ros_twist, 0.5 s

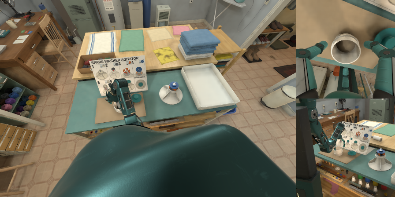R 505 -22 93, 0 0 -100, -56 -83 0, 106, tips 0 -61 152, 53 31 153, -53 31 152. Camera 88 -34 767, 43 -26 -86, -51 -86 0

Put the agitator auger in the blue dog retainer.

twist: {linear: {x: 0.000, y: 0.000, z: -0.025}, angular: {x: 0.00, y: 0.00, z: 0.00}}
gripper: {position: 0.106}
thumb: {thumb_x: 0.000, thumb_y: 0.000, thumb_z: 0.000}
index: {index_x: 0.000, index_y: 0.000, index_z: 0.000}
middle: {middle_x: 0.000, middle_y: 0.000, middle_z: 0.000}
